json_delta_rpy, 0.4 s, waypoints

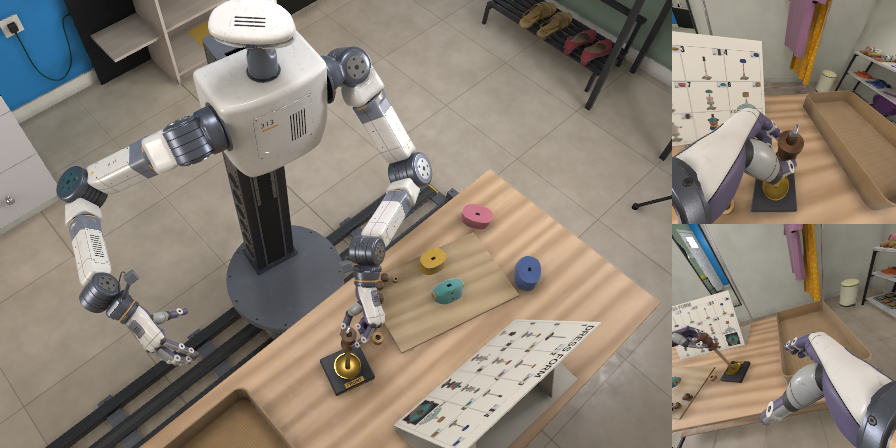R 381 -433 286, 20 74 -64, 97 -26 0, 96, tips 15 -12 123, 21 106 124, 4 106 125, -13 107 122, -28 104 102. L 582 -102 225, 10 -70 -71, -99 -14 0, 13, tips 15 -27 124, 15 -65 126, 7 -45 63, -10 -43 56, -22 -42 51. Base. Camera 1061 -454 1673, -45 29 -84, 55 84 0

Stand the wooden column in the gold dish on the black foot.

{"right": {"position": {"x": 0.2, "y": 0.2, "z": 0.1}, "thumb": {"thumb_x": -0.1, "thumb_y": 0.1, "thumb_z": 0.0}}, "left": {"position": {"x": 0.1, "y": 0.0, "z": -93.8}, "rotation": {"roll": -0.1, "pitch": -0.1, "yaw": 0.1}, "grip": 0.00, "thumb": {"thumb_x": 2.5, "thumb_y": -23.4, "thumb_z": -7.8}, "index": {"index_x": 3.6, "index_y": 23.2, "index_z": -8.2}, "middle": {"middle_x": 0.0, "middle_y": 0.0, "middle_z": -0.1}, "ring": {"ring_x": -0.1, "ring_y": -0.2, "ring_z": -0.1}, "little": {"little_x": 0.5, "little_y": 0.4, "little_z": 0.4}}, "base": {"forward": -0.1, "left": 0.0, "turn_left": 0.0}}
